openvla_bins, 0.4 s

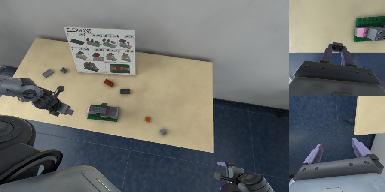R 366 374 634, 0 36 93, 7 -93 36, 94. L -440 90 787, 0 36 93, 94 33 -12, 31. Base. Camera 863, 0 -36 -93

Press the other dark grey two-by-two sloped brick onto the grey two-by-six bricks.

128 128 128 128 128 128 255 206 131 110 127 117 104 0 128 128 128
